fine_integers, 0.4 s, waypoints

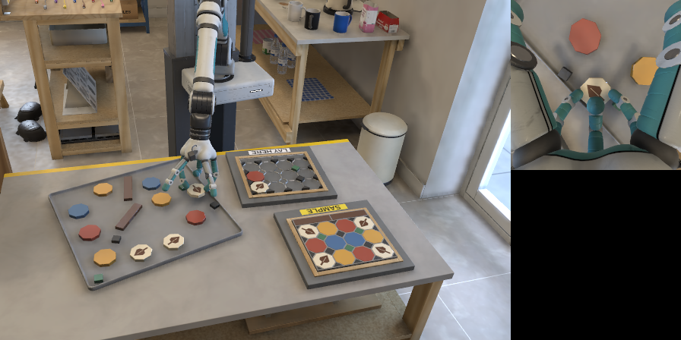R 627 -287 57, 29 -18 -94, -96 -9 -27, 98, tips 0 -119 127, 111 -36 130, 17 26 149, 12 -17 93, -30 -9 149. Base. Camera 1755 -686 969, -72 38 -58, 43 90 6
62655,-28717,5657,-22134,20755,-5234,9768,0,-11866,12710,11129,-3581,12951,1727,2610,14875,1194,-1674,9329,-3041,-852,14892,0,0,0

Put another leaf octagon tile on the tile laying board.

58675,-15346,7727,-23758,18380,-5064,8245,0,-11840,12731,11164,-3587,12916,460,1547,14227,1184,-1666,9332,-1531,11,14214,-1,2,-1
